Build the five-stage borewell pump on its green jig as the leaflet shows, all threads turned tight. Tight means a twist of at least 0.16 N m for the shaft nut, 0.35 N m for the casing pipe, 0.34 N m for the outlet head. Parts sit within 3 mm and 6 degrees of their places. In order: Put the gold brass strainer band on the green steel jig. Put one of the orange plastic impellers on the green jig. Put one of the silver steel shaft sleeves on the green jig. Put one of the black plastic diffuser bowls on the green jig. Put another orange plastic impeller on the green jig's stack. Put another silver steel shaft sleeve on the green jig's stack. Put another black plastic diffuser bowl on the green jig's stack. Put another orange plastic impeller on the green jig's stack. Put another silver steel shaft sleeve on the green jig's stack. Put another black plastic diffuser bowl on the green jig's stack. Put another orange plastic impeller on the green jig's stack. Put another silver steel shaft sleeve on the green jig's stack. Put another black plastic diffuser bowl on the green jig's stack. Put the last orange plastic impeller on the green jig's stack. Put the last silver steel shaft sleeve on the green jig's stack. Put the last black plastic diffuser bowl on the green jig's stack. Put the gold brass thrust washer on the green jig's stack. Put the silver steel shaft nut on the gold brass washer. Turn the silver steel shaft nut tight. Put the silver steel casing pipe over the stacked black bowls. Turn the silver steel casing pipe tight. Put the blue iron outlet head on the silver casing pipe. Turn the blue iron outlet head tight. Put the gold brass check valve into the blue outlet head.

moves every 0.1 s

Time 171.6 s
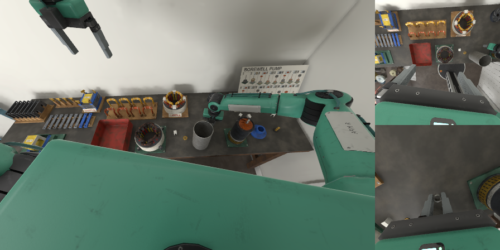C560 R538676354500600500597500476020e610581310 L424559351500600501598500482110e361504282

R509444495500493501500
R517447492500492500500
R525452489499492500500
R532455486499493500500
R538459483500493500500e533474477
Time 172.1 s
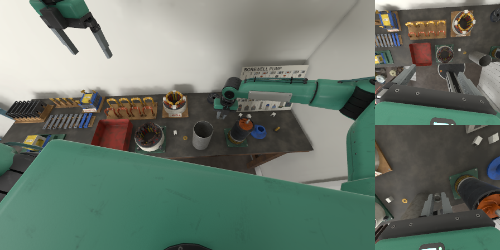C560 R550647349500600500600500491020e624564305 L424560351500600501598500482110e361504282

R540463481500493500500e534474473
R541465481499492500500
R541466481499492500500
R540469483499493500500
R539474483500494500500
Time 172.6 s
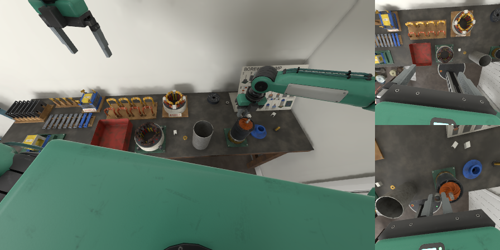C560 R571629340500600500600500505020e642552288 L424559351500600501598500482110e361504282

R532486485500495500500
R523500489500497500500e512497482
R513507494499498499500e505499493
R505507498
R500506499
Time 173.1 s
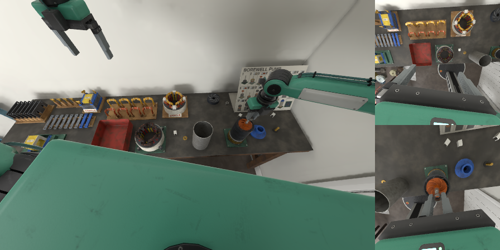C560 R579631336500600499600500510020e648552279 L424560351500600501598500482110e360504283

R499502499
hold
hold
R501500499
hold
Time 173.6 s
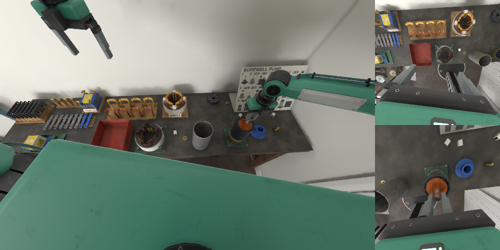C560 R579632336500600500600500509020e648552279 L424560351500600501598500482110e360504283

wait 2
R500499499
R499501499
R499503499
R499505499
R500505499
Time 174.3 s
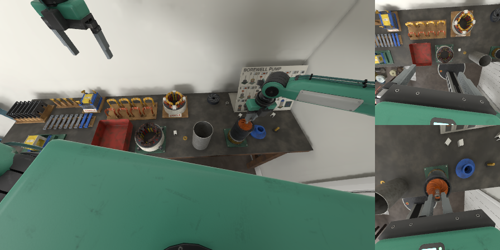C560 R579633336500600500600500509020e648553279 L424560351500600501598500482110e360504283

R500505499
R500505499
R500505499
R500505499
R500505499
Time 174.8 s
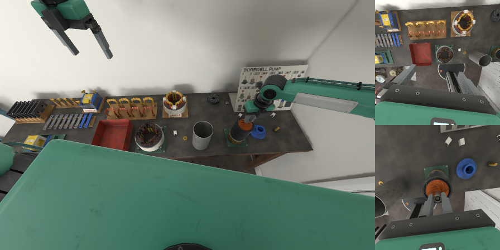C560 R579637336500600499600500509020e647554280 L424560351500600501598500482110e360504283

R500505499
R501505499
R501505498
R500505498
R500503499
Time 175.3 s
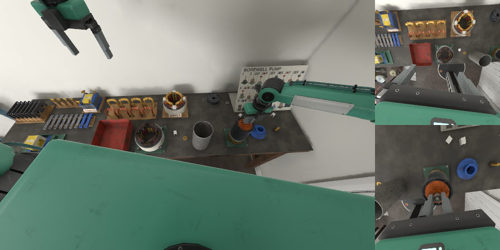C560 R579640336500600499600500509020e647556280 L424560351500600501598500482110e360504283

hold
hold
hold
R500502499
R500503499
R500503499
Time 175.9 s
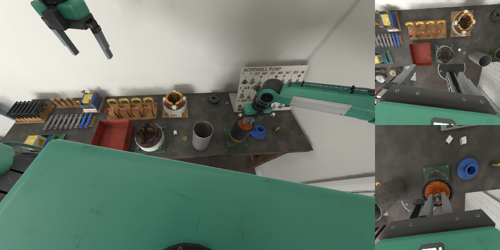C560 R579641336500600499600500509020e647557280 L424560351500600501598500482110e360504283

hold
hold
hold
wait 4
R500500499501500500511
hold
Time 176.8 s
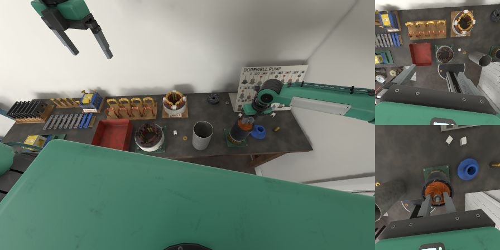C560 R579641336500600500600500509031e647557280 L424560351500600501598500482110e360504283

hold
hold
R499494503500500500540
R496486511500500500540
R491488525502500501540
R486501539506500501539e482500525
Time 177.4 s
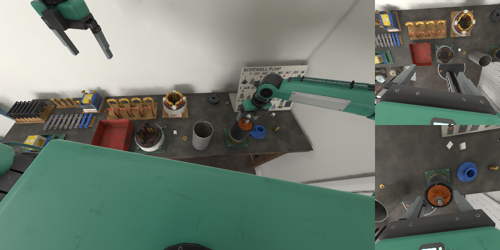C560 R577637342500600501600500509091e645556283 L424560351500600501598500482110e360504283

R483512549509500501500
R482517553510500501500
R483519552511500501500
R483519550511500501500
R483519550511500501500
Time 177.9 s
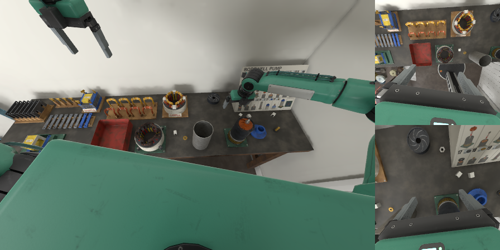C560 R569644366498599516600500509110e633561297 L424559351500600501598500482110e361504282

R482519551511500501500e470517524
R482520552512500501500e468518523
R483519551512500501500e467517522
R484519550511500501500
R483520551511500501500
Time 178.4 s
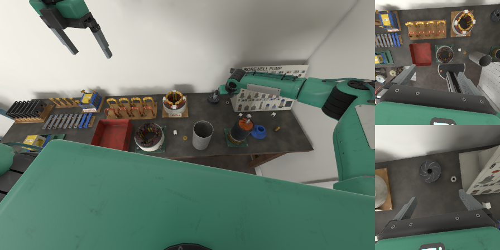C560 R560655393497594534600500509110e616570309 L424560351500600501598500482110e361504282

R484521548511500501500
R486523543511500501500
R489524533509500501500
R493524522507500500500
R497521512505500500500
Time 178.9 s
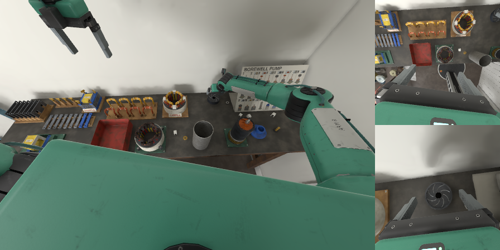C560 R552668416496587549600500509110e598583315 L424559351500600501598500482110e361504282

R500514504
R500507499
R500503498
R501501498
hold
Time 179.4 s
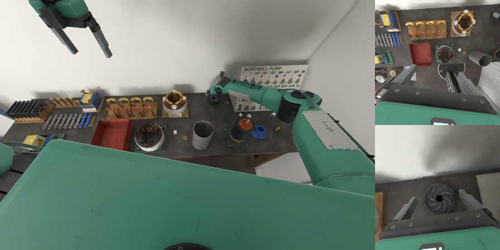C560 R551673418495586551600500509110e595586315 L424559351500600501598500482110e361504282

hold
hold
hold
R501498498
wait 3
R501508498
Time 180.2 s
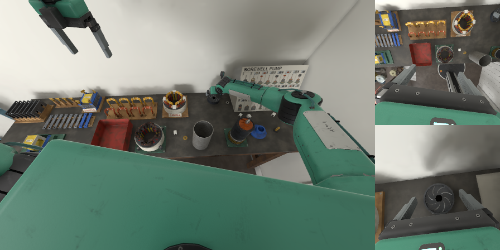C560 R552673418496586551600500509110e595586315 L424559351500600501598500482110e361504282

R501518499
R501521499
R500517499
R501512498
R501507498
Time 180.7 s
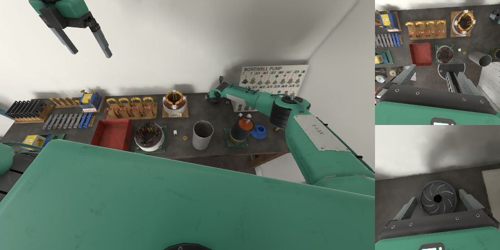C560 R552682418496586551600500509110e591592314 L424559351500600501598500482110e361504282

hold
hold
hold
R500499499500500500476
hold
